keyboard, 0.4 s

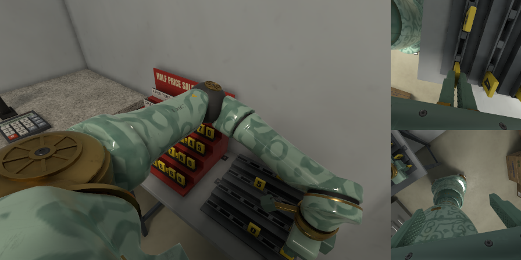R 286 126 -78, 0 100 0, 56 0 -83, 110. L 223 491 176, -1 100 0, 63 0 78, 7. Base. Head 56 38. Camera 552, 0 62 78, 100 0 0

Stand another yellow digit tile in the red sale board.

L> a23 r50 w41 x7
